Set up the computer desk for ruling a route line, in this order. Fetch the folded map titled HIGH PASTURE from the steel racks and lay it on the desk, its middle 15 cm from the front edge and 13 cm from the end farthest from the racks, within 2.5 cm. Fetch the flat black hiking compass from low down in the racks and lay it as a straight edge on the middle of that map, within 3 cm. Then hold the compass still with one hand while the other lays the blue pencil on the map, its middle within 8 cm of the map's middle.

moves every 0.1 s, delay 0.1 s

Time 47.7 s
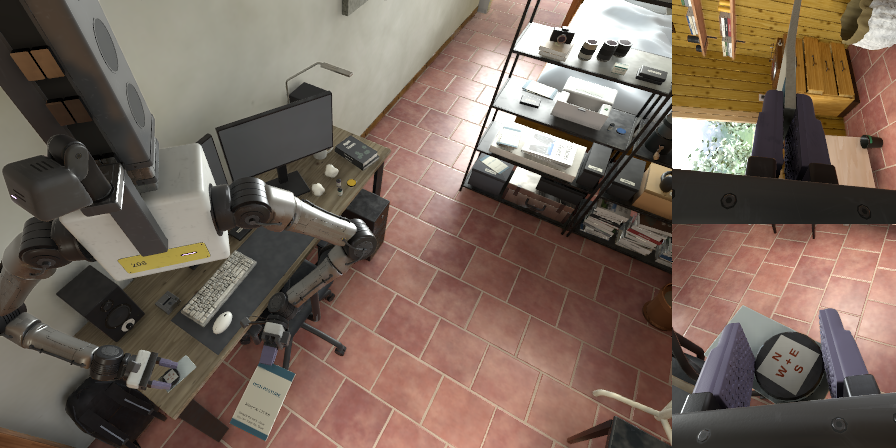C553 R379798334591539491490500401048e263755364 L445800343479509403502600508006e514753423

hold
hold
hold
R500503500e500503500 L500503500e500503500
R500510500e500510500 L500510500e500510500
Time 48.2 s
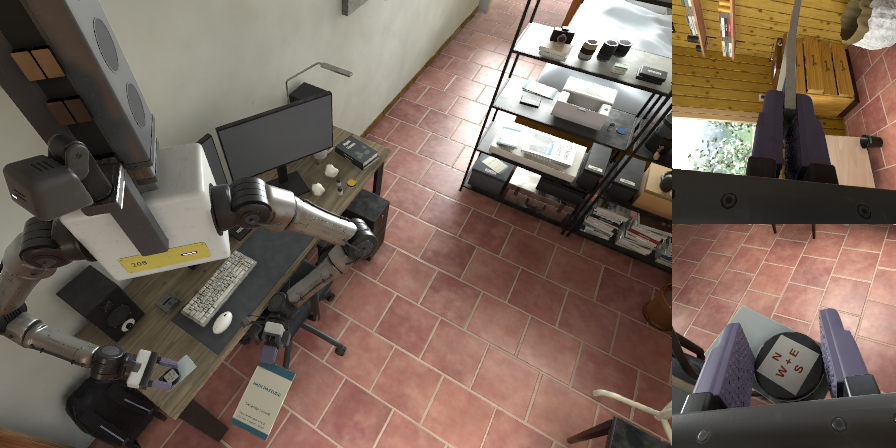C553 R379798334591539491490500401048e264756364 L445800343479509403502600509006e514753423

R500518500e500517499 L500518500e500518500
R500524500e500521498 L500524500e499522500
R500526500e501521498 L500525500e498523500
R500522500e500520499 L500522500e499521500
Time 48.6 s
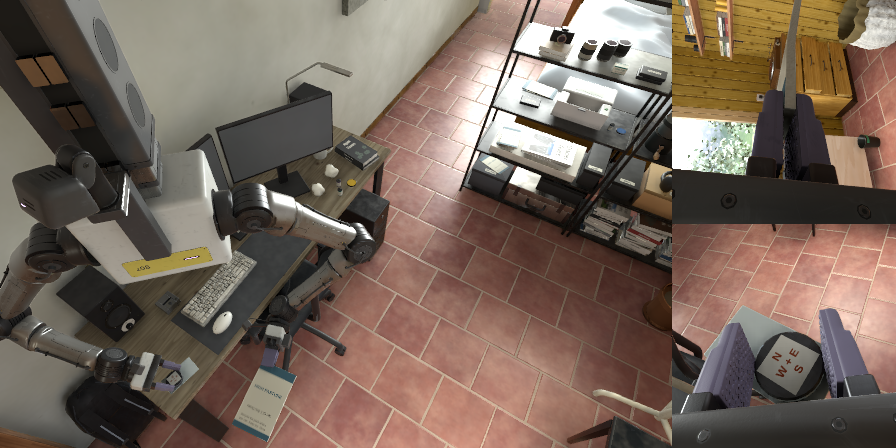C553 R379807334591539491490500401048e264764364 L445809343479509403502600508006e513762423

R500519500e500520500 L500520500e500520500
R500518499e499520501 L500518500e501519500
R500515500e499520503 L500514500e503517500
R500507500e499512503 Le502510501
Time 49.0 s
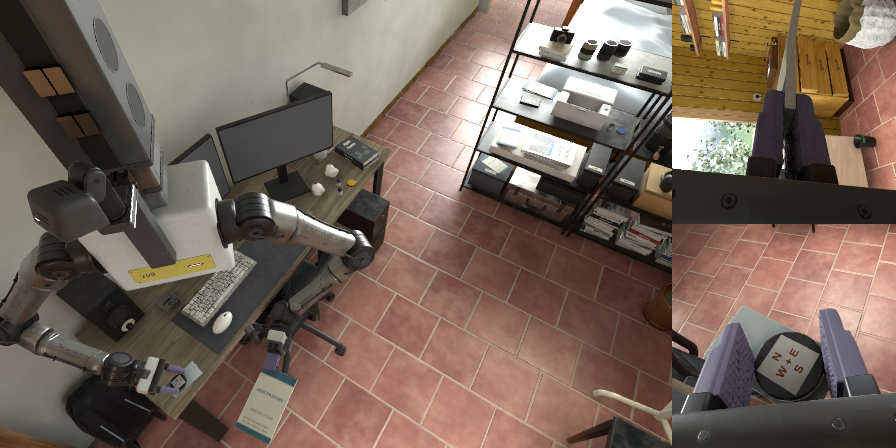C553 R379815334591539491490500401048e264773364 L445818343479509403502600509006e514770423

hold
hold
hold
hold
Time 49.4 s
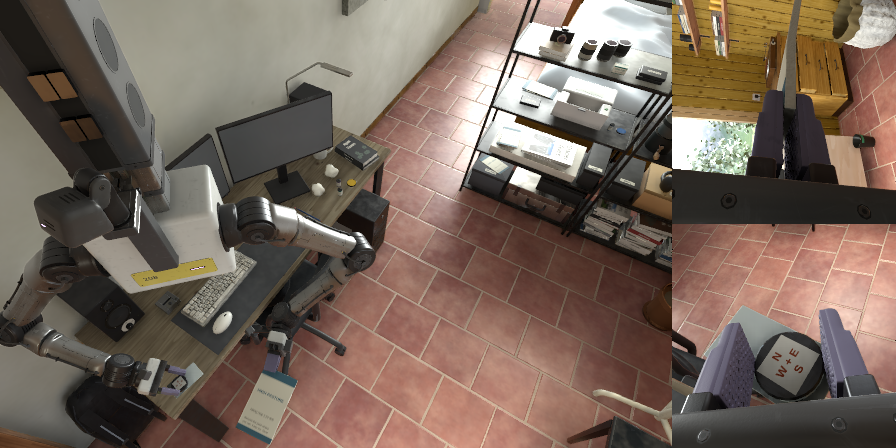C553 R379816334591539491490500401048e264774364 L445819343479509403502600508006e514771423

R494504505500497500500 L493505497500504499500
R488508510500494500500 L486510494501508499500
R482510510500493500500e489482482 L482513492501510499500
R482511511500492500500e492491502 L482513493501511498500
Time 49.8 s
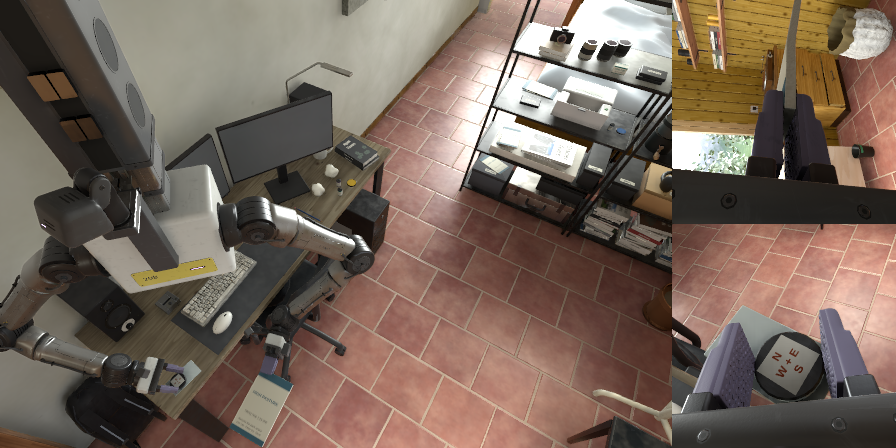C553 R375819337592539497497500400048e260768358 L440822341470510405504599509007e513773420

R483511514500491500500e494498516 L483513494501511498500
R483511514500491500500 L482514494502511498500
R475515518500489500500 L473520490502516497500
R465521525500484500500 L463527486503522497500
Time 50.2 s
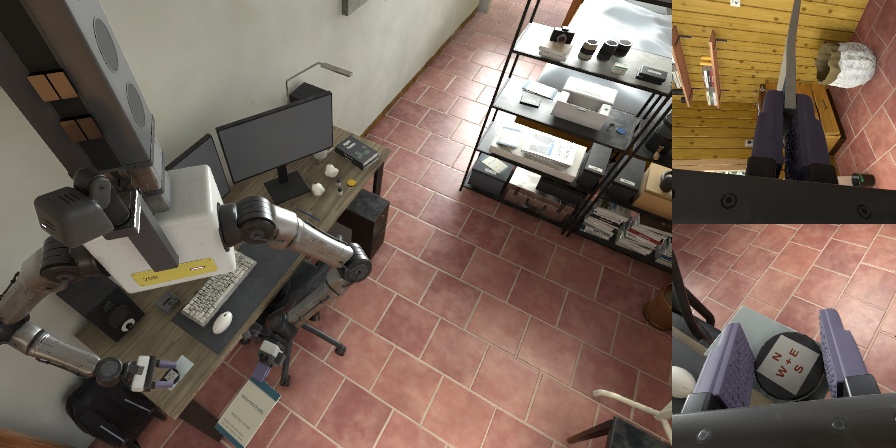C553 R366825344591539510511500401048e257767365 L431829338452514413510599510007e510777413

R458525530500481500500 L457531484503526496500
R457525530500480500500 L456532485503527496500
R459524529500481500500 L458530492503525496500e482504439
R461524527500482500500 L458526501503523496500e479502445
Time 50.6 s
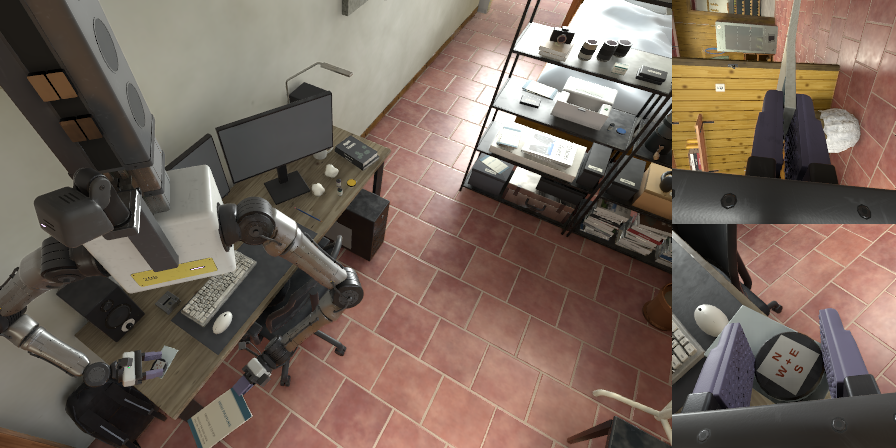C553 R348835357585539536539500408048e254764370 L412843332424520438519598509007e503781389

R468520523500485500500 L458521515503520496500e478504460
R478514516500489500500 L458516527503517497500
R488507509500494501500 L458513534502515497500
L459512535502515498500
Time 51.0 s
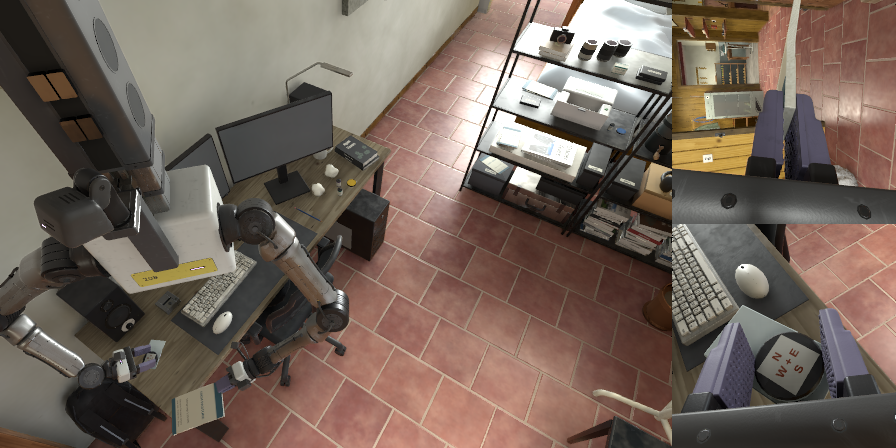C553 R338841364578539549553500415048e254763370 L394851342412527462526596506007e493784377

L458512537502515498500
L459511536501515498500
R500501500 L459512537502514498500
L459512536502514497500
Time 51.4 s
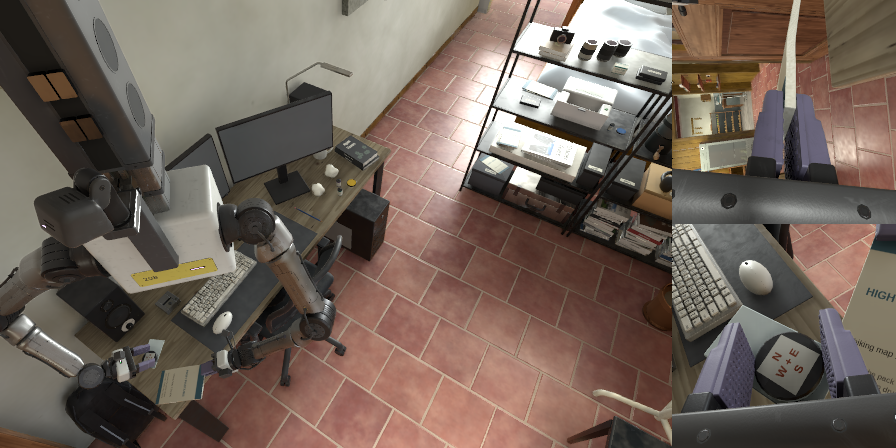C553 R338842364578539549553500415048e254763370 L376856358406530483530595503007e480788372

R500500500 L460513535502514497500
L463514532502513497500
L471518525501510495500
L480524517500507493500
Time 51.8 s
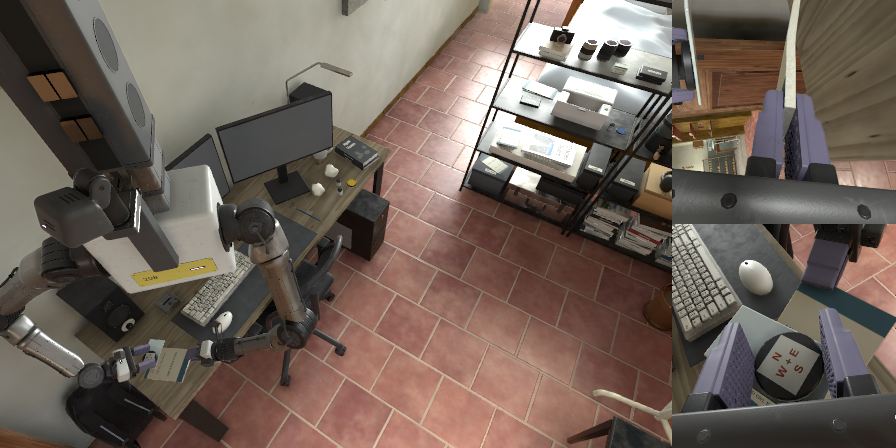C553 R338842364578539549553500415048e254763370 L360863372407536501536593499007e464792368

L488528509500503491500
L492529504500501490500
L495525502500500492500
L497518500500500495500
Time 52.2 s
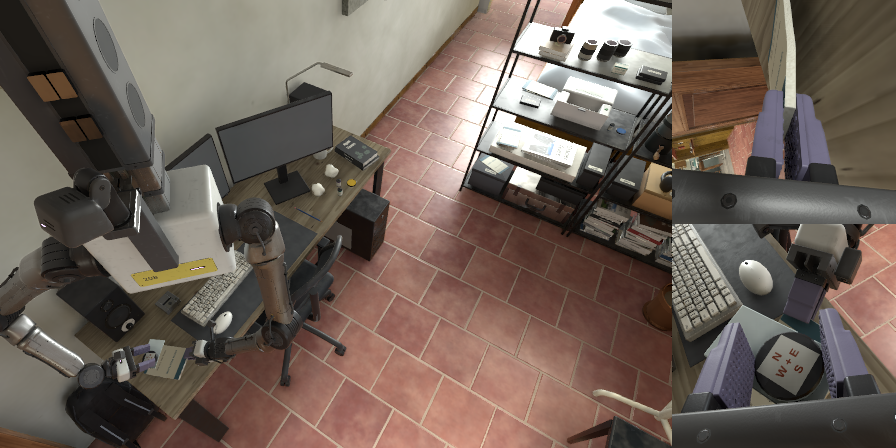C553 R338842364578539549553500415048e254763370 L356875375412547504547588497007e454794369

L499509500500500497500
L501503500500500498500
L501501500
hold
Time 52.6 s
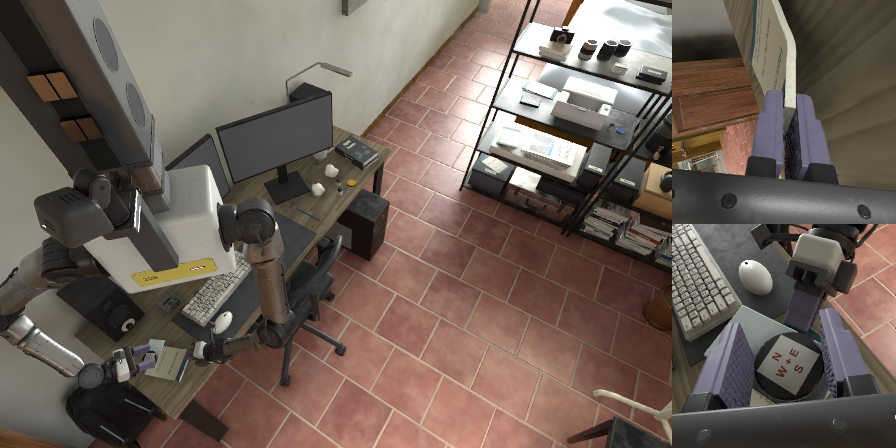C553 R338842364578539549553500415048e254763370 L356877375413550504550587497007e452795370

L500500499500500500540
L500501499500500499540
L499502500500500497540
L498504500500500495539
